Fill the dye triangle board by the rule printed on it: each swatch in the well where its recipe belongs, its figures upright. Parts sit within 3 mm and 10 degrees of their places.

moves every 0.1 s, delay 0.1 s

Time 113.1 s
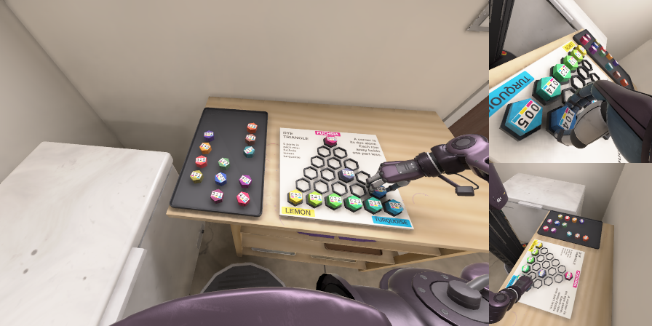C555 R602626313500600500401500510031t513517604i520561605m505561605r491535547l482535543e616557254

Rt500507499i499497500m500497500
Rt501500500i500499500m500499500
Rt500498500i500502500m500502500
Rt500496500i500504500m500504500
hold
Ri500502500m500502500
hold
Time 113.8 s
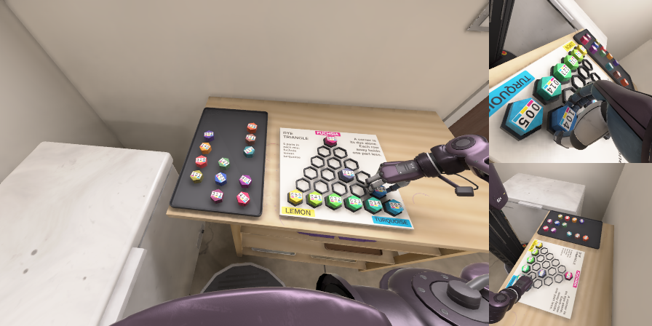C555 R602627313500600500401500510039t513513604i520565605m505565605r491535547l482535543e615557254

Rr500498502l500498502
R499494500i500501500m500501500r500499505l500498505
R499485500r500499504
R492476503t499500500r500500503l501500502
R479472508500502500500r500500502l501500501
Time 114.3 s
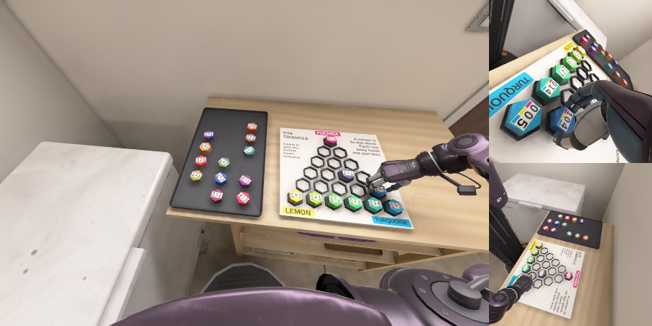C555 R602623313500600500401500510040t513513604i520566605m505566605r491534551l482533547e616555253

R464476514500504500500l501500501
R452485519500505500500r500500502l500500502
R445494522500505500500
R443498523500505500500r500500502
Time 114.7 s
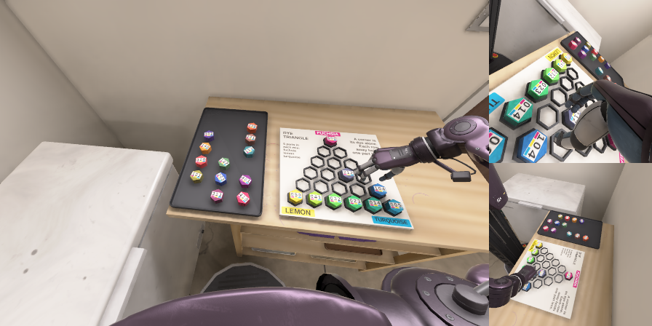C555 R588615319500600500401500515040t512513604i520566605m505566605r491534554l482533549e615556256

R442499523501506500500l500500501e493511525
R442499523501506500500
R442499523501506501500
R442500523500506501500
